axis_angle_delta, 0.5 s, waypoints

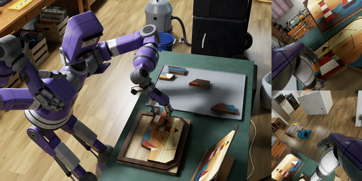R 326 -424 503, 62 53 -57, 40 -85 -35, 96, tips 15 -12 123, 21 106 124, 4 106 125, -13 107 122. L 503 42 75, 2 0 -100, -100 0 -2, 49, tips 15 -14 124, 24 -78 125, 6 -78 125, -10 -43 56. Base. Camera 920 -1150 1151, -33 73 -59, 92 38 -4

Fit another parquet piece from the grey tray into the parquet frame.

right position: 0.0 0.1 0.0
left position: 0.0 0.1 0.0; gripper: 3.4; thumb: 0.1 -2.3 -0.4; index: -0.1 1.2 -0.2; middle: 0.0 1.2 -0.3; ring: 0.0 0.0 0.0
base: -2.6 -6.2 4.6
